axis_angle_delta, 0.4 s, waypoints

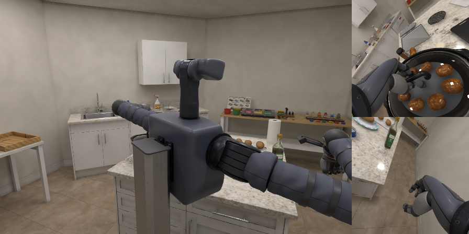R 521 -290 288, 0 -1 -100, 97 26 0, 22, tips 15 21 124, 15 73 126, 7 43 74, -10 40 66, -21 39 59. L 297 780 239, 0 0 -100, -72 -70 0, 2, tips 15 -38 123, 24 -55 126, 6 -56 124, -10 -43 55, -22 -42 51. Base. Camera -393 -588 715, 53 82 -22, 84 -55 0

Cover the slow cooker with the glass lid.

right position: -0.1 -0.1 0.0; rotation: 0.62 -0.78 -0.07 0.1; gripper: 2.2; thumb: 0.0 0.0 0.0; index: 0.0 0.0 0.0; middle: 0.0 0.0 0.0; ring: 0.0 0.0 0.0; little: 0.0 0.0 -0.1
left position: -0.2 0.0 0.2; rotation: 0.68 0.71 -0.16 0.1; gripper: 1.7; thumb: 0.0 1.1 0.1; index: 0.1 -1.1 0.0; middle: 0.0 -1.1 0.0; ring: 0.0 0.1 0.2; little: 0.0 0.1 0.2
base: 0.0 0.0 0.0
